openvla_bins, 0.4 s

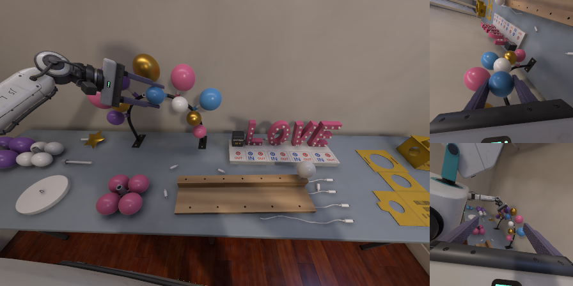R 234 23 100, -84 -33 43, 50 -76 41, 128. L -213 -176 537, 73 5 68, -35 88 32, 63. Base. Head 9 45. Camera 598, 0 -71 -71

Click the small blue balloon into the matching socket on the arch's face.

128 128 128 128 128 128 255 128 125 138 128 128 128 107 128 128 128 128 128
